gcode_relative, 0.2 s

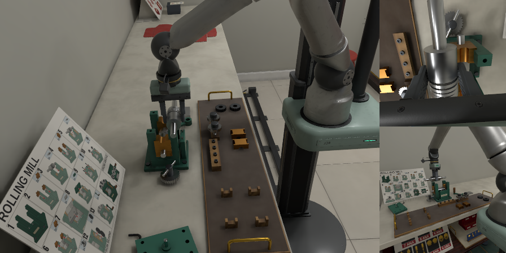R 156 -511 201, 0 0 -100, 1 -100 0, 43. Base. Camera 973 -439 718, -83 -3 -56, 1 100 -7

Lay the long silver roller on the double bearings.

G91 G1 X-34.0 Y-23.2 Z-11.4 A0.0 B0.0 C0.0 S32.5
